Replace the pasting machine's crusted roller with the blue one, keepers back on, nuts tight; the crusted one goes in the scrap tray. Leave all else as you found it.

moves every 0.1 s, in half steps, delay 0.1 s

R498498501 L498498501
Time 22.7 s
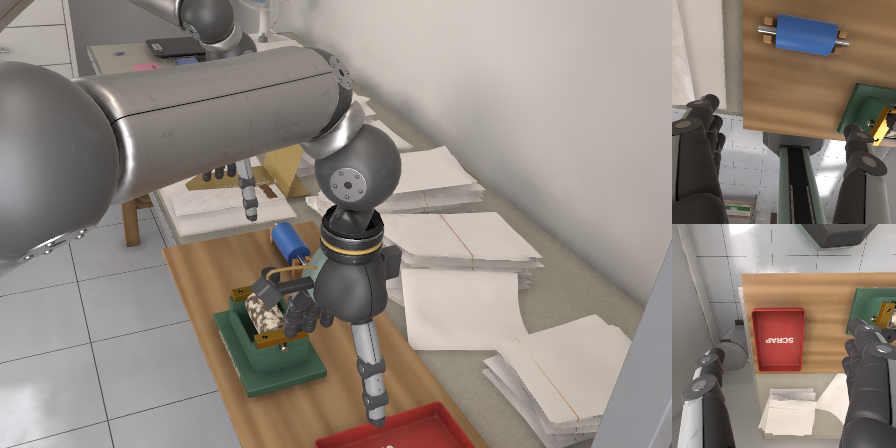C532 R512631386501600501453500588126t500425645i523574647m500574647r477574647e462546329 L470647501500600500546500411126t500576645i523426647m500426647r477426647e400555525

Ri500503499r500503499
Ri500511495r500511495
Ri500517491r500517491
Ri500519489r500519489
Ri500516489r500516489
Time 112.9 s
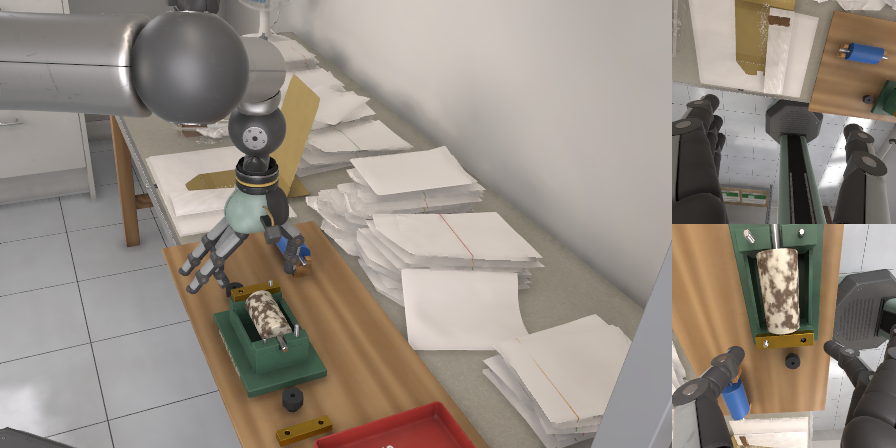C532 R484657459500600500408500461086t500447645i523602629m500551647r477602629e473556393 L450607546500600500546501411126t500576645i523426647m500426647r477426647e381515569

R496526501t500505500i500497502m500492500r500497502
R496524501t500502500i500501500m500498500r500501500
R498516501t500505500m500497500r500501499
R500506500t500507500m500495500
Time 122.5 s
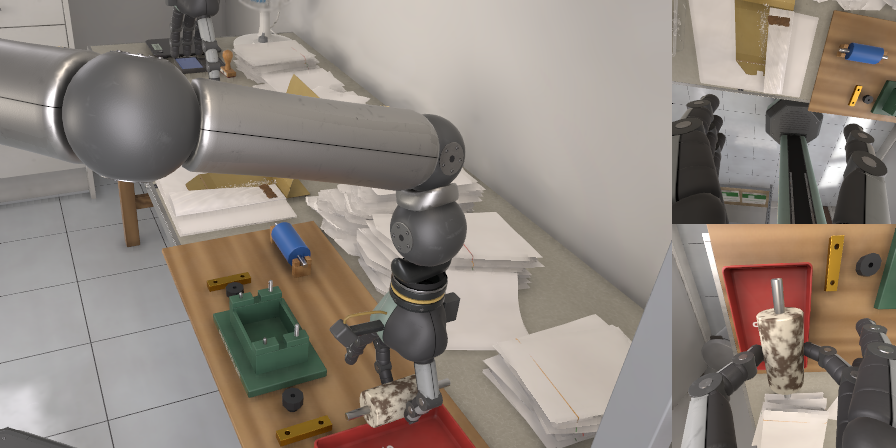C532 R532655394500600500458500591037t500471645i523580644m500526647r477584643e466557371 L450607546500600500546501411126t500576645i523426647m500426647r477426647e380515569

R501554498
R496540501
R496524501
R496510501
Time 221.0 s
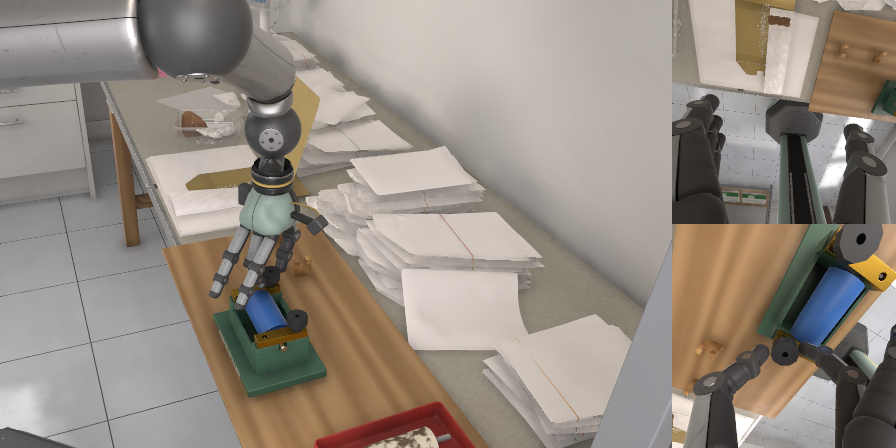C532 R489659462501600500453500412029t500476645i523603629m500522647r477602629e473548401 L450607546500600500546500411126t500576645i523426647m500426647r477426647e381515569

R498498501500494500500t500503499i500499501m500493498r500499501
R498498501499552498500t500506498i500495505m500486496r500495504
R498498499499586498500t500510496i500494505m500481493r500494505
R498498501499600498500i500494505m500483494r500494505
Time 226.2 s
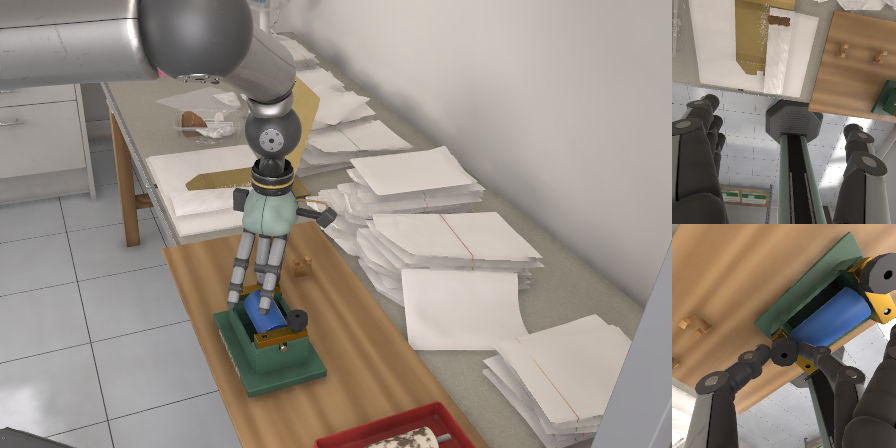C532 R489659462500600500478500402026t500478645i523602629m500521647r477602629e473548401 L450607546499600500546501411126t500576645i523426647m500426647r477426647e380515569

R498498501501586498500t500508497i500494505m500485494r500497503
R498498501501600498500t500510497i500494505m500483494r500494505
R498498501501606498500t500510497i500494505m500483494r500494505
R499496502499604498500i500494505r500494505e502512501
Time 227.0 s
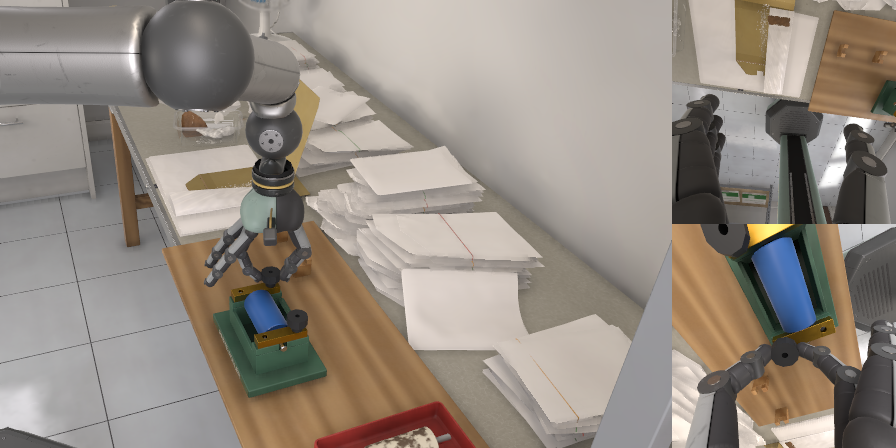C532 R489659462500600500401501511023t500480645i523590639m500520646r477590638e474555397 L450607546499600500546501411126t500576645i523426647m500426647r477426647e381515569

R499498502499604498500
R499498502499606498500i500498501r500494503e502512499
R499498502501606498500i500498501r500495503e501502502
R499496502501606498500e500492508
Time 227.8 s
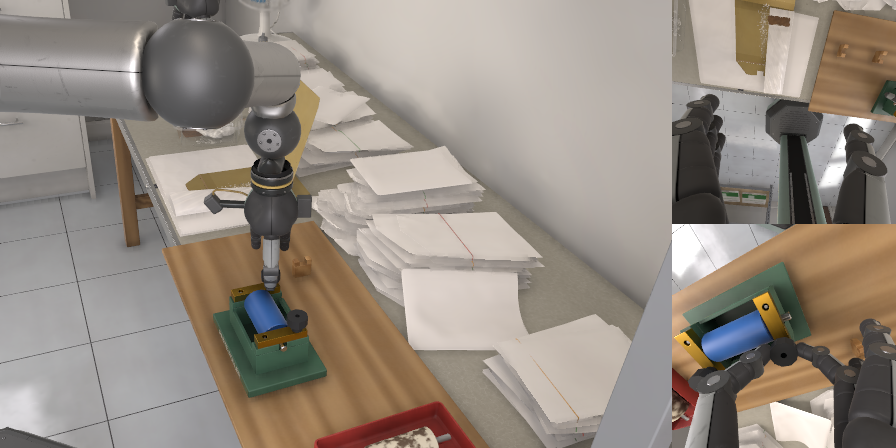C532 R489659462500600499504501600023t500479645i523583643m500519646r477579644e474558397 L450607546500600500546501411126t500576645i523426647m500426647r477426647e381514569

R500496500499606498500e501506504
R500498500499602498500t500508497m500490496e501504504
R500498500499590498500t500502499i500501499m500497499r500501500
R498496501501568498500t500500501i500503499m500501500
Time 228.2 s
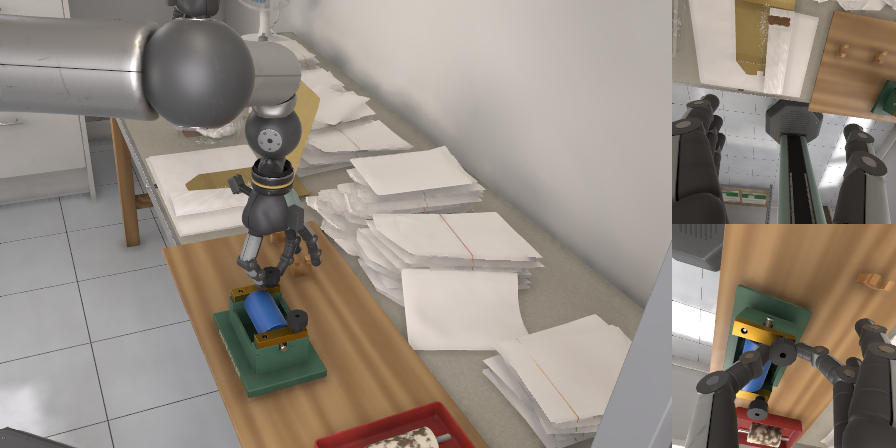C532 R489659462500600499574500567023t500478645i523579645m500518646r477577645e474558397 L450607546499600500546501411126t500576645i523426647m500426647r477426647e381515569

R498498501500506500500t500499500e501496504
R498498501501446502500i500501499m500501500e501486510
R498498501500412500500m500501500
R498498499500398500500t500497500m500503500
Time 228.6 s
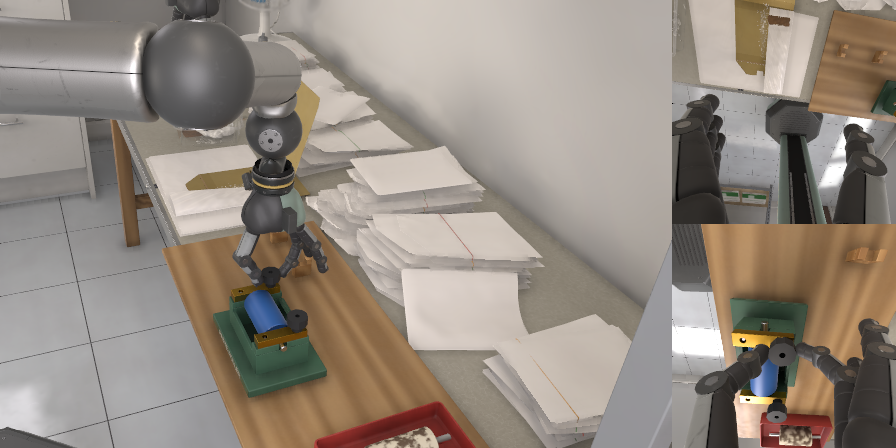C532 R489659462500600500580500560026t500476645i523582644m500520646r477579645e474558397 L450607546499600500546501411126t500576645i523426647m500426647r477426647e381515569

R497500497499394502500t500496499i500508495m500505500r500509495e500482508
R498498499499392502500i500515491m500505500r500514492
R498498501500392500500t500499500i500515491r500517489
R498498501501394502500i500512492r500513491e499480513
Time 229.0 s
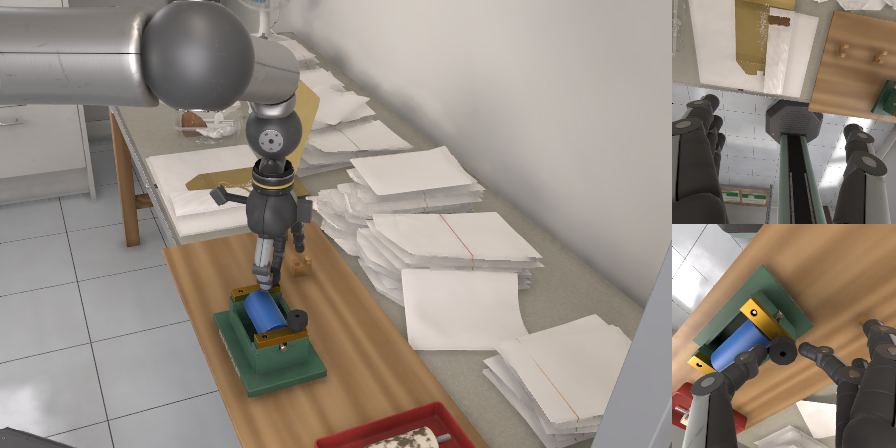C532 R489659462500600499513501599034t500472645i523588639m500524646r477586641e474554398 L450607546499600500546501411126t500576645i523426647m500426647r477426647e381515569

R498498499499392502500i500508494r500510492
R498496501500394500500i500505496r500507495
R498498499500392500500e498480515
R498498499501390502500i500501499r500502498
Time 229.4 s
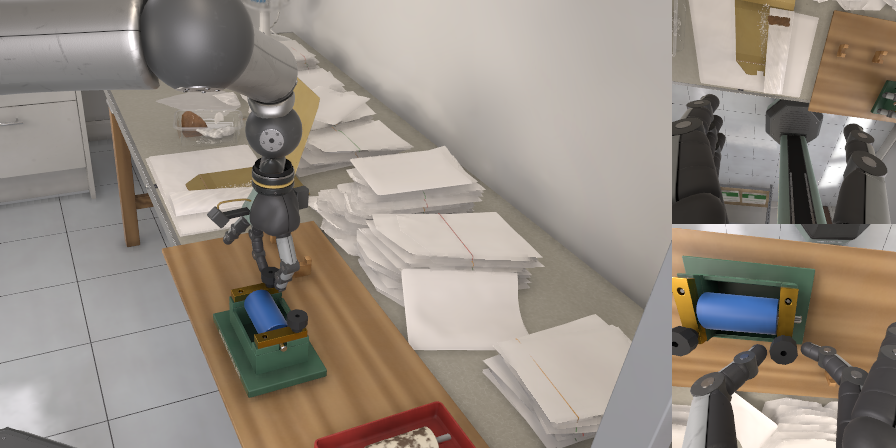C532 R489659462500600500438500578036t500472645i523601630m500526647r477600631e474550400 L450607546500600500546501411126t500576645i523426647m500426647r477426647e381515569

R498498501499390502500e501500504
R498498501498392501500r500501499
R498500499500394500500i500502498e501506504
R498498501501394502500i500502498
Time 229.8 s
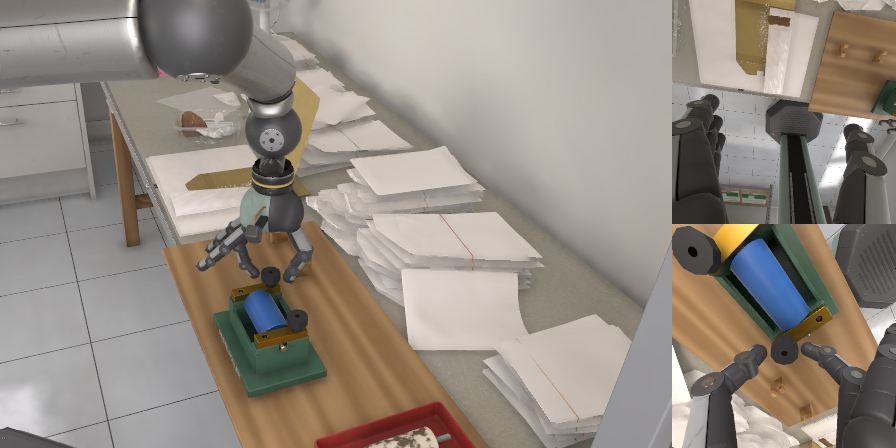C532 R489659462500600499400500507036t500472645i523601631m500526647r477602629e473548401 L450607546500600500546501411126t500576645i523426647m500426647r477426647e380515569

R498498499499394502500e501504504
R498498501501392502500t500503500m500498500
R498500499501392502500t500506500m500495500
R498498499500394500500i500502498e502508499
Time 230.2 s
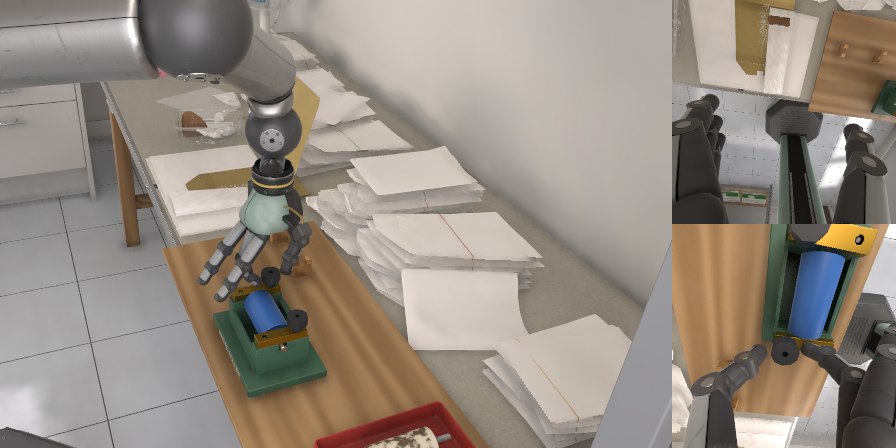C532 R489659462500600500426500433035t500473645i523601631m500526647r477603629e473548401 L450607546499600500546501411126t500576645i523426647m500426647r477426647e380515569

R498498501500406500500t500506500m500495500
R498498499500426500500m500495500
R498496501500460500500t500503499i500502498m500495499r500499501
R498498501500488500500t500507497i500499500m500489496r500494505
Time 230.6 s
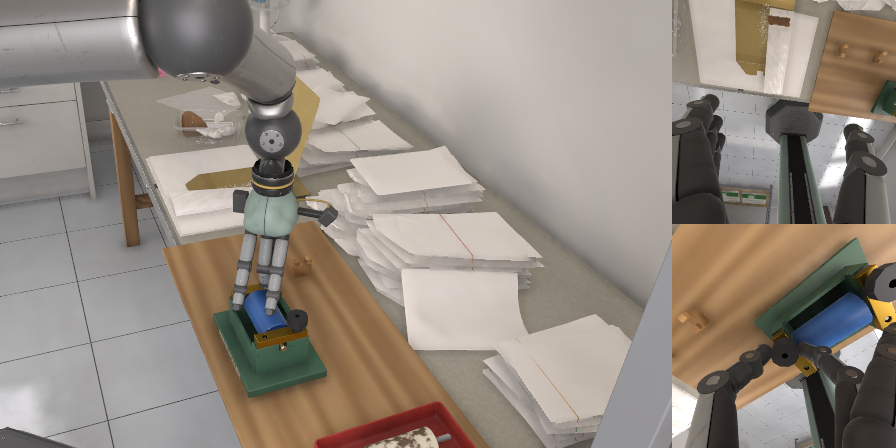C532 R489659462501600500487500401025t500478645i523600631m500521647r477603629e473548401 L450607546500600500546501411126t500576645i523426647m500426647r477426647e381514569

Rt500511496i500496503m500484494
R498498501500500500500i500494505r500494505
R498496501500508500500t500515495i500496503m500478491r500494505
R498496501500536500500t500524489m500465481r500494505
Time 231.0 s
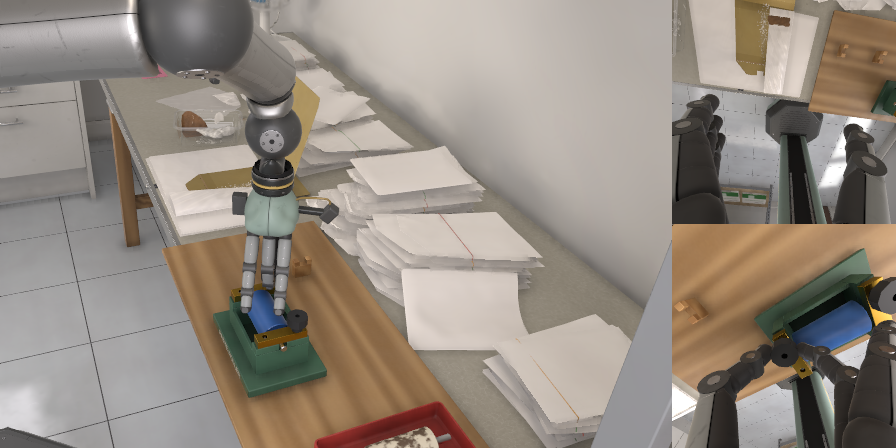C532 R489659462500600500492500400023t500479645i523593637m500520646r477597633e473547401 L450607546499600500546501411126t500576645i523426647m500426647r477426647e381514569

R498498501499568498500t500530485i500499501m500457474r500493505
R498498501499594498500i500497502r500494504
R498496501501610498500t500529485m500457473
R496496501501616498500r500496503e501516498
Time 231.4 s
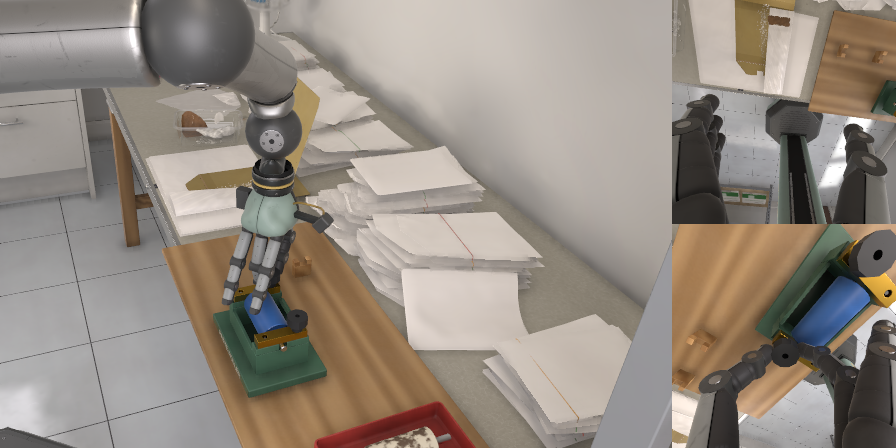C532 R489659462500600499449500414021t500481644i523591638m500520646r477590639e474551400 L450607546499600500546501411126t500576645i523426647m500426647r477426647e381514569

R496496501501614498500m500456473r500496503
R497496503499614498500r500497501
R497496503499616498500r500502499
R497496503501616498500
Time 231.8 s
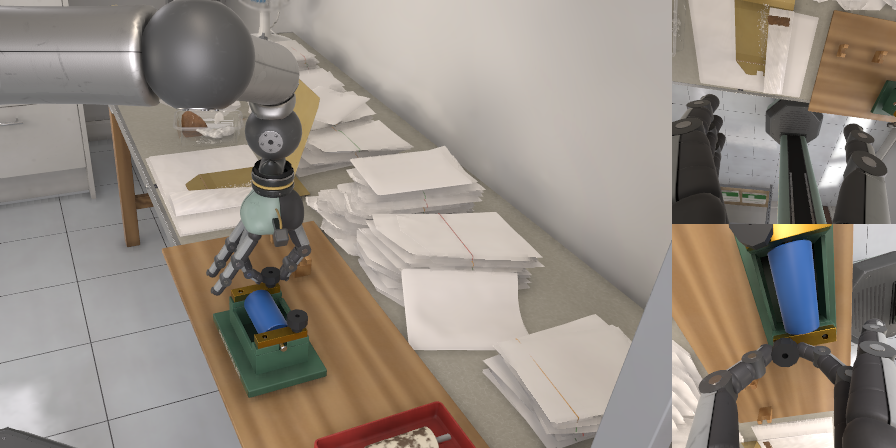C532 R489659462500600499401500484021t500481644i523586642m500520646r477586642e474555398 L450607546499600500546501411126t500576645i523426647m500426647r477426647e380515569

R497496503501612498500e501516496
R499496504501600498500e501500504
R499496504501586498500e500492508
R499496504499580498500
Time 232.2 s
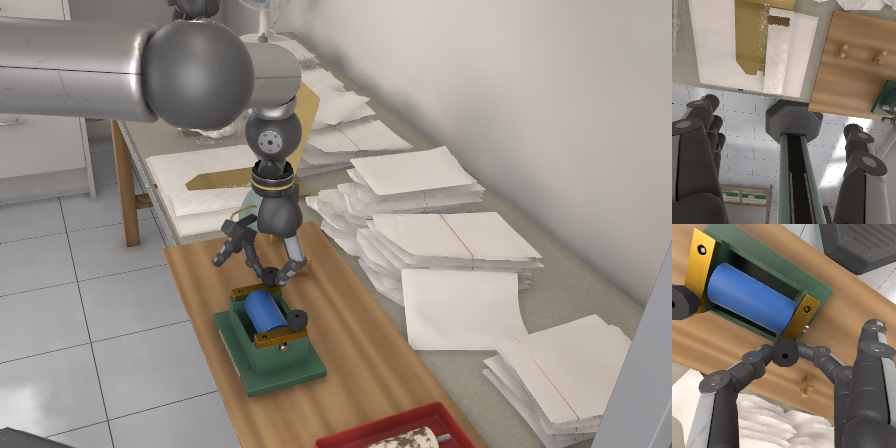C532 R489659461500600500422500562021t500481644i523586642m500520646r477587641e474558397 L450607546500600500546501411126t500576645i523426647m500426647r477426647e381514569

R499496504499580498500
R499496504501578498500e500500508
R501496504501580498500e500486508
R501496504499580498500
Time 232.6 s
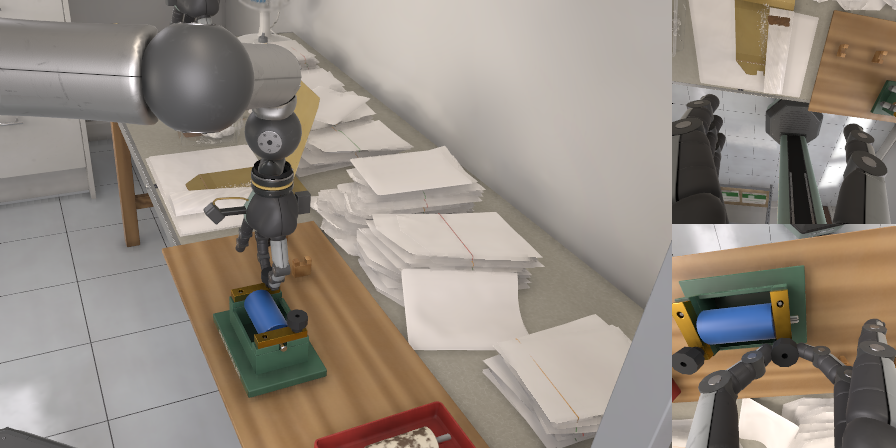C532 R489659461500600500471500596021t500481644i523586642m500519646r477588641e474558396 L450607546499600500546501411126t500576645i523426647m500426647r477426647e380515569

R501496504499580498500
R501496504499578498500e502502506
R499496502499574498500e501490510
R499496502499556498500
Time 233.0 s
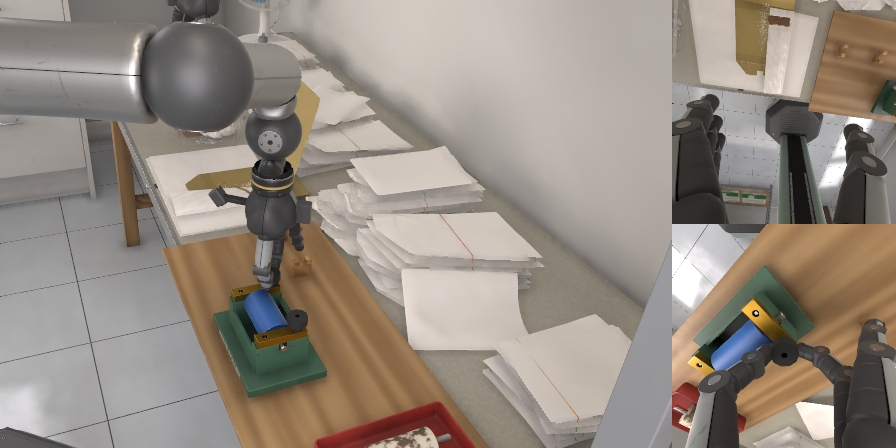C532 R489659462500600499529501596021t500481644i523586642m500519646r477588641e474558397 L450607546499600500546501411126t500576645i523426647m500426647r477426647e381515569

R499496502499538498500
R498498501500486500500
hold
hold
